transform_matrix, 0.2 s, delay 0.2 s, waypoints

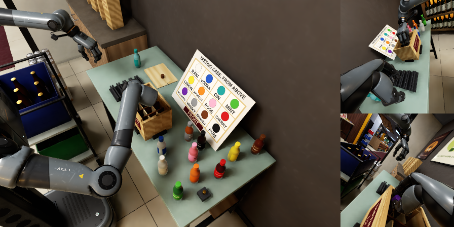R 569 13 155, 3 37 -93, 7 93 37, 11, tips 17 35 122, 25 61 125, 6 63 125, -14 43 57. L 500 302 224, 0 0 -100, -67 75 0, 34, tips 17 -21 123, 26 -72 124, 6 -72 124, -13 -40 66. Base. Camera 314 -704 911, 35 53 -77, 83 -56 -1
right matrix: -0.997 0.073 0.033 0.569 0.080 0.927 0.366 0.013 -0.004 0.367 -0.930 0.155; gripper: 0.011; thumb: 0.017 0.035 0.122; index: 0.025 0.061 0.125; middle: 0.006 0.063 0.125; ring: -0.014 0.043 0.057
left matrix: -0.745 -0.667 0.005 0.500 -0.667 0.745 0.000 0.302 -0.003 -0.003 -1.000 0.224; gripper: 0.034; thumb: 0.017 -0.021 0.123; index: 0.026 -0.072 0.124; middle: 0.006 -0.072 0.124; ring: -0.013 -0.040 0.066
base: 0.000 0.000 0.000

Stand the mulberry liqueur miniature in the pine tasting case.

right matrix: -0.997 0.067 0.050 0.570 0.083 0.849 0.521 0.012 -0.008 0.524 -0.852 0.138; gripper: 0.000; thumb: 0.019 0.051 0.118; index: 0.024 0.049 0.121; middle: 0.006 0.051 0.120; ring: -0.013 0.043 0.056
left matrix: -0.747 -0.665 0.001 0.501 -0.665 0.747 0.003 0.303 -0.003 0.002 -1.000 0.224; thumb: 0.017 -0.022 0.123
